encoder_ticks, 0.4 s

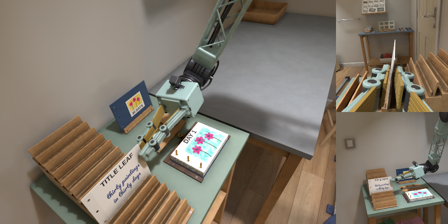R joints 4 65 92 88 78 35, 901 265 134, 12 97 -20, 96 -17 -21, 12. Torso joints 163. Base. Camera 664 544 574, 36 -66 -66, -90 -42 -7
2097,2793,3094,3052,2938,2451,12,163,0,0,2048

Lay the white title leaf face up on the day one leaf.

2095,2791,3099,3061,2933,2448,0,163,0,0,2048
